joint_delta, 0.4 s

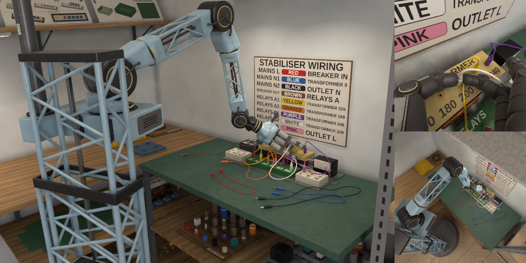R joints 23 65 2 102 47 -48 74, 753 -431 934, 41 -73 -54, -86 -51 4, 5, tips 0 -15 157, 30 95 177, 0 13 159, -30 94 176. Torso joints 706. Camera -857 -792 1505, 85 45 -29, 45 -89 -5

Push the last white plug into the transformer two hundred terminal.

R500501500501499498502511t500490501i500520488m500509499r500522488
